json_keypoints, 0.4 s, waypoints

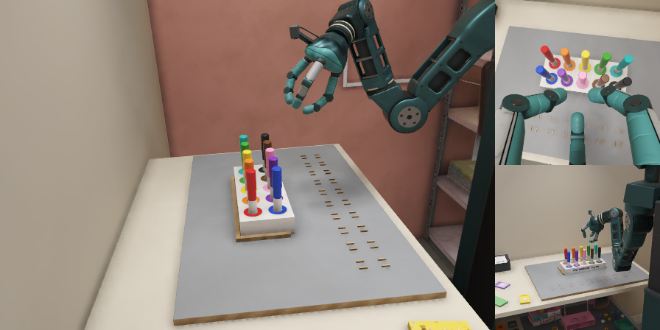R 537 -108 260, 57 -5 -82, -54 -78 -32, 32, tips 0 -24 152, 21 12 152, -21 12 152. Camera 947 638 498, -32 -85 -41, -93 38 -6
{"arm": {"points": [468.7, -101.8, 358.9, 550.6, -87.9, 268.6, 522.8, -127.9, 251.9], "thumb": [0.0, -24.2, 152.3], "index": [21.0, 12.1, 152.0], "middle": [-20.6, 11.9, 152.3]}}

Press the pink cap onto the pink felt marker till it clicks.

{"done": true}
